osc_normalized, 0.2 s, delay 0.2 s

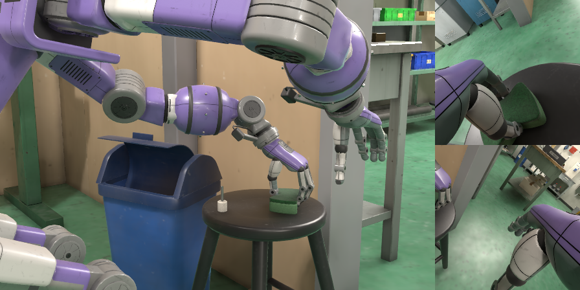R 595 -290 614, 16 4 -99, 95 25 17, 96, tips 15 -12 123, 21 106 124, 4 107 125, -13 107 122. L 669 -43 472, 0 0 -100, -52 86 0, 35, tips 16 -19 125, 21 -68 126, 4 -68 125, -13 -67 122. Camera -204 -940 878, 58 78 -22, 80 -60 -1

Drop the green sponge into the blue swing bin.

[0.000, 0.000, 0.000, 0.000, 0.000, 0.000, -1.00, 0.000, 0.000, 0.000, 0.000, 0.000, 0.000, 0.000, 0.000, 0.000, 0.000, 0.000, 0.000, 0.001, 0.008, 0.184, 0.000, 0.000, 0.000, 0.51, -0.001, 0.007, 0.000, 0.000, 0.000, 0.000, 0.000, 0.000, 0.000, -0.002, -0.010, -0.002]
